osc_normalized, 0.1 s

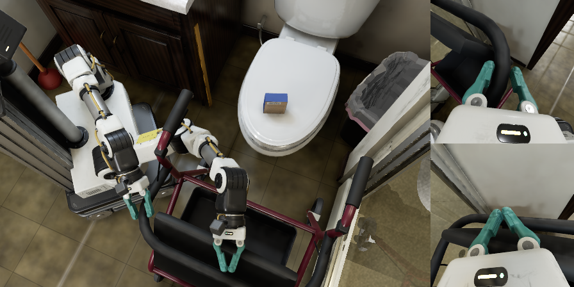R 309 -632 813, -37 -88 -29, -92 40 -3, 0. L 143 -426 742, -2 -84 -54, -91 24 -34, 27. Camera 298 -684 1687, 9 37 -93, 94 -33 -4

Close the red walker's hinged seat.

[0.016, 0.020, -0.025, 0.006, -0.003, -0.001, 1.00, 0.000, 0.000, 0.000, 0.000, 0.000, 0.000, 1.00]
